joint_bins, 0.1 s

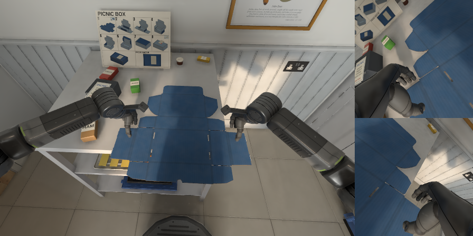R joints 38 41 -47 103 37 -82 44, 469 -214 904, -20 0 -98, 98 0 -20, 60, tips 15 9 124, 21 84 125, 4 84 126, -12 85 122, -28 87 109. L joints 52 47 -67 103 44 -74 54, 467 213 903, -21 0 -98, -98 -1 21, 60, tips 15 -9 124, 21 -83 126, 4 -84 126, -12 -85 122, -27 -87 109. Torso joints 389. Base. Head 3 51. Camera 68 4 1475, 63 3 -78, 5 -100 0

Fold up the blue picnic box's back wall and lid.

128 128 128 128 128 128 128 158 128 128 128 128 128 128 128 128 128 128 128 128 128 128 128 128 128 128 128 128 128 128 159 128 128 128 128 128 128 128 128 128 128 128 128 128 128 128 128 128 128 128 128 128
